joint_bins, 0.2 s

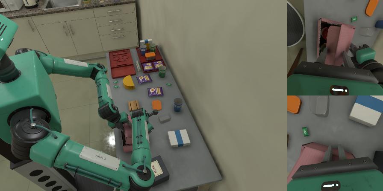R joints 60 39 -90 104 49 -70 -119, 558 -150 70, 26 5 -96, 20 -98 0, 20. L joints 57 6 -91 108 34 -96 -6, 435 -109 134, 38 -7 -92, 89 -24 39, 51. Torso joints 761. Base. Camera 308 -707 1045, 27 63 -73, 90 -44 -5

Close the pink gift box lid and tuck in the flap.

128 128 128 128 128 128 128 47 125 129 116 132 103 131 137 116 128 128 128 128
